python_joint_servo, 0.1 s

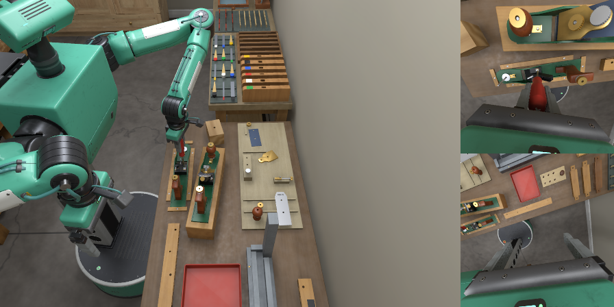R joints 14 118 9 118 126 -96 29, 376 -439 522, 0 0 -100, 0 -100 0, 110. L joints 98 31 -116 132 81 -69 91, 372 95 184, -2 0 -100, -18 -98 1, 27. Torso joints 688. Base. Camera 687 -718 1116, -9 65 -76, 99 12 -1
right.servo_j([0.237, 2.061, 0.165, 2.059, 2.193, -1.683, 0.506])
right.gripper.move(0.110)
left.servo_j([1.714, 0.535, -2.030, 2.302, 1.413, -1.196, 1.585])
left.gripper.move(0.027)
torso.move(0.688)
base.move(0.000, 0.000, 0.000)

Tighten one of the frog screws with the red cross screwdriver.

right.servo_j([0.237, 2.058, 0.160, 2.063, 2.189, -1.681, 0.507])
left.servo_j([1.684, 0.549, -2.008, 2.306, 1.394, -1.215, 2.082])
left.gripper.move(0.000)
torso.move(0.690)
